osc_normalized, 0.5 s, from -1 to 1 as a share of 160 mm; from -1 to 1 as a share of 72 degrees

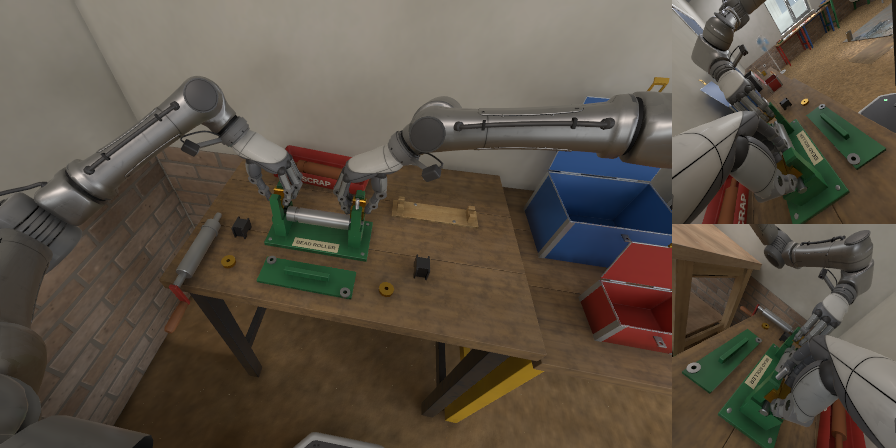R 596 41 120, -2 7 -100, -3 100 7, 24, tips 15 30 134, 25 71 135, 6 70 135, -11 69 132. L 599 223 119, -1 -8 -100, 8 99 -8, 24, tips 15 -31 134, 25 -71 135, 6 -71 135, -11 -71 131. Base. Head 9 47. Camera 135 14 570, 66 11 -74, 16 -99 0

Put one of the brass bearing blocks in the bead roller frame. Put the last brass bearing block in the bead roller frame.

[-0.004, -0.005, -0.156, 0.000, 0.000, 0.000, 0.81, 0.000, 0.000, 0.000, 0.000, 0.000, 0.000, 0.000, 0.000, 0.000, 0.000, 0.000, 0.000, 0.002, -0.005, -0.140, 0.000, 0.000, 0.000, 0.82, 0.000, 0.000, 0.000, 0.000, 0.000, 0.000, 0.000, 0.000, 0.000, 0.000, 0.000, 0.000, 0.000, 0.000, 0.000, 0.000, 0.000]
